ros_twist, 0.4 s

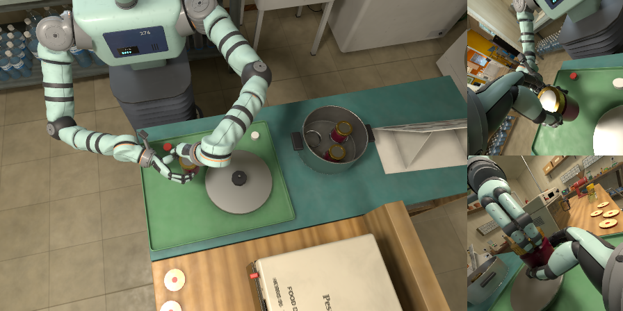R 522 98 160, -8 97 -21, 100 8 0, 51, tips 12 8 105, 17 71 105, 3 71 105. L 522 102 205, 0 -2 -100, 56 83 -1, 52, tips 13 -7 105, 18 -71 106, 4 -71 106. Base. Camera 896 135 1085, -38 11 -92, 20 98 3

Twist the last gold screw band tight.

right_twist: {linear: {x: 0.000, y: 0.000, z: 0.000}, angular: {x: 0.00, y: 0.00, z: 0.00}}
right_gripper: {position: 0.036}
right_thumb: {thumb_x: 0.000, thumb_y: 0.000, thumb_z: 0.000}
right_index: {index_x: 0.000, index_y: 0.000, index_z: 0.000}
right_middle: {middle_x: 0.000, middle_y: 0.000, middle_z: 0.000}
left_twist: {linear: {x: 0.001, y: 0.001, z: 0.001}, angular: {x: 0.00, y: 0.00, z: 0.00}}
left_gripper: {position: 0.057}
left_thumb: {thumb_x: 0.001, thumb_y: 0.036, thumb_z: 0.002}
left_index: {index_x: 0.001, index_y: -0.026, index_z: 0.002}
left_middle: {middle_x: 0.000, middle_y: -0.016, middle_z: 0.002}
cmd_vel: {linear: {x: 0.000, y: 0.000}, angular: {z: 0.000}}
